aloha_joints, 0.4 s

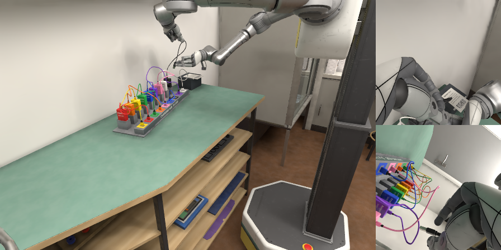R joints 56 47 -87 87 45 31 -65, 732 -53 1034, 84 53 -5, -53 85 4, 11, tips 15 32 134, 17 70 135, 6 47 80, -11 43 71. L joints 86 39 -81 85 110 -34 28, 704 -73 1148, -35 -46 -81, -80 61 0, 0, tips 19 -46 123, 20 -57 125, 7 -48 67, -11 -47 60. Torso joints 847. Base. Camera 59 1103 1373, 42 -77 -48, -89 -45 -4
[1.509, 0.676, -1.415, 1.486, 1.915, -0.592, 0.497, 0.00, 0.019, -0.046, 0.123, 0.020, -0.057, 0.125, 0.007, -0.048, 0.067, -0.011, -0.047, 0.060, 0.969, 0.824, -1.510, 1.524, 0.787, 0.546, -1.135, 0.10, 0.015, 0.032, 0.134, 0.017, 0.070, 0.135, 0.006, 0.047, 0.080, -0.011, 0.043, 0.071, 0.847, 0.000, 0.000, 0.000]

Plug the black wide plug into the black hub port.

[1.509, 0.676, -1.415, 1.486, 1.916, -0.592, 0.496, 0.01, 0.023, -0.077, 0.103, 0.027, -0.027, 0.101, 0.007, -0.049, 0.067, -0.011, -0.047, 0.060, 0.992, 0.815, -1.537, 1.493, 0.776, 0.570, -1.104, 0.10, 0.015, 0.032, 0.134, 0.017, 0.070, 0.135, 0.006, 0.047, 0.080, -0.011, 0.043, 0.071, 0.847, 0.000, 0.000, 0.000]
